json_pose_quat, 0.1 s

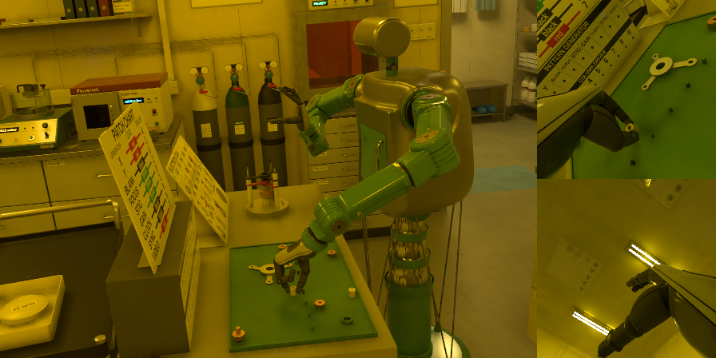R 377 -251 347, 93 0 36, -36 0 93, 96, tips 15 -12 123, 21 106 124, 4 106 125. L 546 461 36, 0 0 -100, -91 42 0, 2, tips 15 -34 124, 16 -59 125, 7 -44 70. Base. Camera 825 1593 702, -20 -93 -31, -97 23 -8
{"right": {"position": [0.377, -0.251, 0.347], "rotation": [0.584, 0.399, 0.399, 0.584], "gripper": 0.096, "thumb": [0.015, -0.012, 0.123], "index": [0.021, 0.106, 0.124], "middle": [0.004, 0.106, 0.125]}, "left": {"position": [0.546, 0.461, 0.036], "rotation": [0.000, -0.537, 0.844, -0.002], "gripper": 0.002, "thumb": [0.015, -0.034, 0.124], "index": [0.016, -0.059, 0.125], "middle": [0.007, -0.044, 0.070]}, "base": [0.000, 0.000, 0.000]}

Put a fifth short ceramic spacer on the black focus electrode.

{"left": {"position": [0.545, 0.426, 0.056], "rotation": [-0.002, -0.523, 0.852, 0.002], "gripper": 0.000, "thumb": [0.016, -0.045, 0.120], "index": [0.018, -0.047, 0.121], "middle": [0.007, -0.044, 0.067]}}
